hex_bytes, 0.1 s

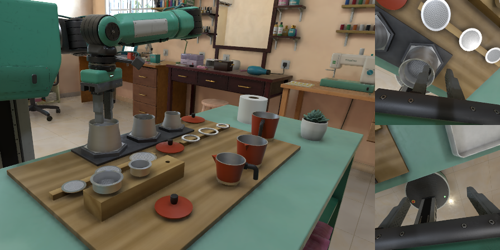R -521 70 498, 0 100 -1, -74 0 -67, 110. L -203 202 659, -1 100 0, -28 0 -96, 31. Base. Camera 337, 2 31 95, 100 -6 0

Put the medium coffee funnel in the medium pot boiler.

8048038028008008000008A38F680A800800800DC4800800800
